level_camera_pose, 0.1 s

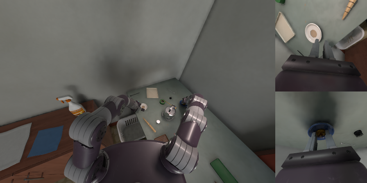R 514 848 573, 10 91 39, -97 0 25, 30. L 12 809 483, 31 89 33, -61 45 -66, 18. Base. Camera 876, 0 75 66, 100 0 0
R628712393510591539403500525030 L503702371531589533439545434018 B500500500

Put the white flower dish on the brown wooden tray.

R628712393510591539403500525000 L504704372
